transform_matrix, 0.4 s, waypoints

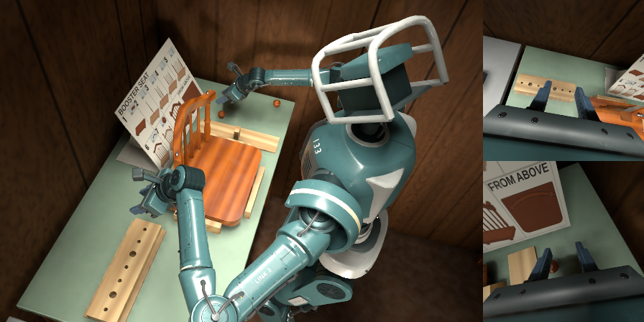R 595 -379 71, 65 3 -76, 5 -100 1, 46. L 473 311 346, 64 10 -76, 16 -99 1, 46. Base. Camera 35 763 1302, 22 -57 -79, -89 -44 7
right matrix: 0.759 0.051 0.649 0.595 0.042 -0.999 0.028 -0.379 0.650 0.006 -0.760 0.071; gripper: 0.046
left matrix: 0.754 0.156 0.638 0.473 0.124 -0.988 0.095 0.311 0.645 0.007 -0.764 0.346; gripper: 0.046
base: 0.000 0.000 0.000

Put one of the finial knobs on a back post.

right matrix: 0.653 0.515 0.554 0.573 0.394 -0.857 0.332 -0.364 0.646 0.002 -0.763 0.068
left matrix: 0.755 0.156 0.637 0.472 0.124 -0.988 0.095 0.311 0.644 0.007 -0.765 0.346
